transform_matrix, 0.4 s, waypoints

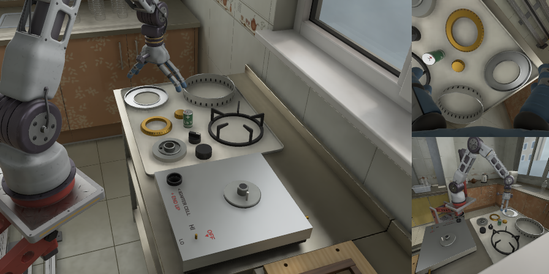R 811 120 125, -1 -1 -100, -22 98 -1, 126, tips 18 -101 127, 18 102 129, -18 101 130, -18 -100 130. Base. Camera 11 -777 775, 62 52 -59, 65 -76 3
matrix: -0.976 -0.219 -0.006 0.811 -0.219 0.976 -0.010 0.120 0.008 -0.008 -1.000 0.125; gripper: 0.126; thumb: 0.018 -0.101 0.127; index: 0.018 0.102 0.129; middle: -0.018 0.101 0.130; ring: -0.018 -0.100 0.130
base: 0.000 0.000 0.000

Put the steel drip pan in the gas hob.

matrix: -0.979 -0.203 0.001 0.845 -0.203 0.979 0.002 0.213 -0.001 0.001 -1.000 0.101; thumb: 0.018 -0.100 0.127; index: 0.018 0.102 0.128; middle: -0.018 0.102 0.128; ring: -0.018 -0.103 0.128
